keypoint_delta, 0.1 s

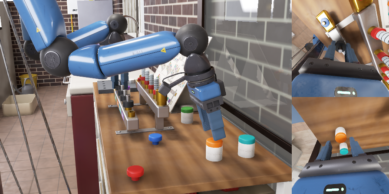R 157 284 774, 25 97 4, -18 0 98, 58. L -102 270 1229, 1 100 0, 84 -1 -54, 32. Base. Camera 1261, -1 25 97, 100 2 0

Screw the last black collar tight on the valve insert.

R500500500 L500500500467501510534500490 B500500500
